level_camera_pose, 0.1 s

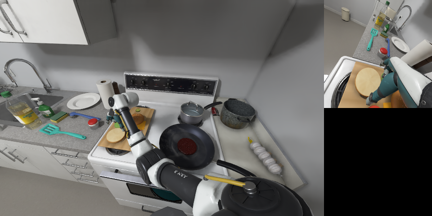R -273 508 486, -8 99 -15, -90 -1 43, 72, tips 15 -12 123, 15 106 124, 6 43 74, -10 40 66, -22 39 59. Base. Head -33 37. Camera 619, 0 61 79, 100 0 0
R432627372492599485410499543072t500500500i500500500m500500500r500500500l500500500 B500500500 E500500

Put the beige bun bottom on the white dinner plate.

R431632370492599486409499542072i501499500
